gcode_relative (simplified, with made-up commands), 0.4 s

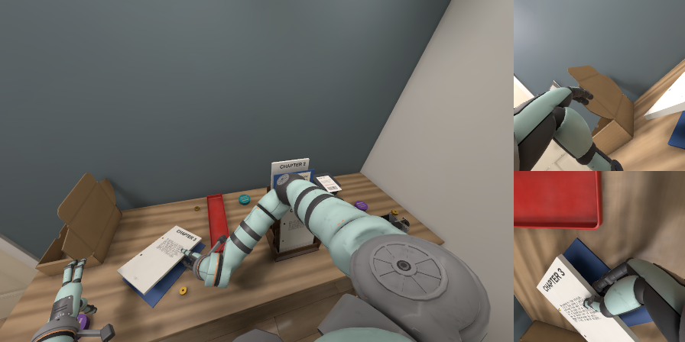R 471 -46 53, 92 39 -6, -8 4 -100, 1, tips 16 31 105, 20 45 106, 3 44 101. L 502 186 100, 64 -6 -77, -76 7 -64, 81, tips 13 25 95, 18 -104 95, 3 -104 96. Base. Camera 110 -52 644, 62 -49 -61, -59 -81 5

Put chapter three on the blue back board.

T1 G91 G1 X-0.3 Y0.4 Z-1.4 A-1.7 B-0.6 C0.1 S0.0
T1 M100 (thumb) -1.5 0.0 1.0
